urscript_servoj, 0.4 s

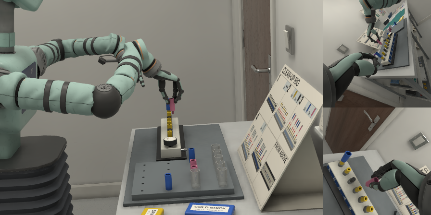R joints 83 26 -53 94 77 -105 89, 550 43 145, 6 1 -100, 95 31 6, 10, tips 12 28 105, 20 49 107, 6 51 105. L joints 9 89 4 122 122 -53 -8, 429 288 144, 16 -20 -97, -62 74 -26, 0, tips 28 -65 80, 24 -92 102, 5 -34 53. Torso joints 237. Base. Camera 549 -1659 576, -2 97 -26, 100 0 -7
servoj([1.4449, 0.4603, -0.9192, 1.6341, 1.3437, -1.8278, 1.5581]) # right
rq_move(224) # right
set_thumb([0.012, 0.028, 0.105]) # right
set_index([0.020, 0.049, 0.107]) # right
set_middle([0.006, 0.051, 0.105]) # right
servoj([0.1592, 1.5486, 0.0670, 2.1311, 2.1331, -0.9204, -0.1343]) # left
rq_move(255) # left
set_thumb([0.028, -0.065, 0.080]) # left
set_index([0.024, -0.092, 0.102]) # left
set_middle([0.005, -0.034, 0.053]) # left
set_torso([0.237])
set_base([0.000, 0.000, 0.0000])

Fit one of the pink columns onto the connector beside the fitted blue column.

servoj([1.5222, 0.3064, -0.9551, 1.5030, 1.3123, -1.8312, 1.6090]) # right
rq_move(255) # right
set_thumb([0.014, 0.039, 0.102]) # right
set_index([0.019, 0.042, 0.105]) # right
set_middle([0.006, 0.049, 0.104]) # right
servoj([0.1618, 1.5492, 0.0647, 2.1325, 2.1316, -0.9191, -0.1321]) # left
set_thumb([0.028, -0.066, 0.079]) # left
